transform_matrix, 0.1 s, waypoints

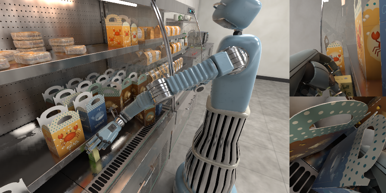R 455 -45 786, -44 -7 -90, 89 -11 -43, 79, tips 23 81 125, 26 177 116, 6 176 126, -10 63 73, -21 61 64. L 582 514 810, 52 28 -81, 16 -96 -23, 30, tips 16 -66 127, 25 -112 127, 7 -113 127, -9 -64 58, -22 -63 51. Camera 113 883 1354, 39 -81 -44, -90 -44 0
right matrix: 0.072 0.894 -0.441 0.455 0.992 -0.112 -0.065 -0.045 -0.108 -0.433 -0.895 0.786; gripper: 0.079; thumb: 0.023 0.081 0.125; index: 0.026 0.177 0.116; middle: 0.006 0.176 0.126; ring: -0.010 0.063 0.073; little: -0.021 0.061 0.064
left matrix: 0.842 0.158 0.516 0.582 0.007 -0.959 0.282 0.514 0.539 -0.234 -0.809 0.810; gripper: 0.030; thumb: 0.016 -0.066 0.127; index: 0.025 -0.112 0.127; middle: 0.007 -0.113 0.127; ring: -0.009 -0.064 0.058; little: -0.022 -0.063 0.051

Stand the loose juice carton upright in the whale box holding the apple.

right matrix: 0.070 0.895 -0.441 0.456 0.991 -0.112 -0.070 -0.047 -0.112 -0.432 -0.895 0.797; thumb: 0.023 0.081 0.126; index: 0.026 0.177 0.117; little: -0.020 0.061 0.064
left matrix: 0.842 0.172 0.511 0.576 0.023 -0.958 0.285 0.513 0.539 -0.228 -0.811 0.819; gripper: 0.016; thumb: 0.017 -0.071 0.126; index: 0.025 -0.107 0.126; middle: 0.007 -0.109 0.126; ring: -0.010 -0.065 0.058; little: -0.021 -0.062 0.051
